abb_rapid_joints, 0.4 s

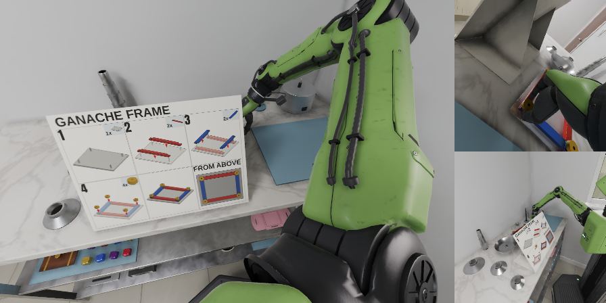R joints -45 127 83 52 70, 479 -391 39, 0 0 -100, 34 94 0, 18, tips 16 24 125, 15 68 126, 7 45 68, -10 41 60. Torso joints 599. Base. Head -38 48. Camera 112 -49 492, 53 -41 -74, -62 -79 0
MoveAbsJ [-45.1,126.6,83.0,51.7,70.5], vmax, fine, tool0;
g_MoveTo 17.9;
Set_thumb [16.4,23.7,124.6];
Set_index [14.7,68.3,125.7];
Set_middle [6.9,44.8,68.1];
Set_ring [-10.1,41.3,59.9];
Set_torso [599.0];
Set_base [0.0,0.0,0.0];
Set_head [-38.0,48.1];

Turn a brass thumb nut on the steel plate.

g_MoveTo 0.0;
Set_thumb [13.4,39.8,121.5];
Set_index [17.0,51.3,122.6];
Set_middle [6.9,44.9,69.2];
Set_ring [-10.1,41.3,60.9];
